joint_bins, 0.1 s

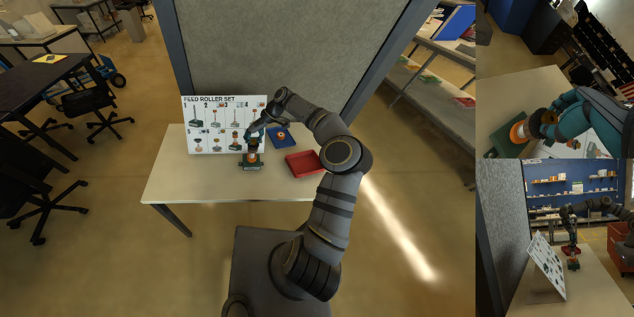R joints 24 50 53 68 -1 78 -92, 512 144 997, 0 0 -100, -32 95 0, 23, tips 15 21 104, 19 56 105, 5 56 105. Torso joints 545. Base. Camera 15 166 1510, 61 6 -79, 10 -100 0

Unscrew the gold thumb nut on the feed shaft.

138 108 126 155 139 95 155 78 128 128 128 128 129 128 128 128 128 128 128 128 128
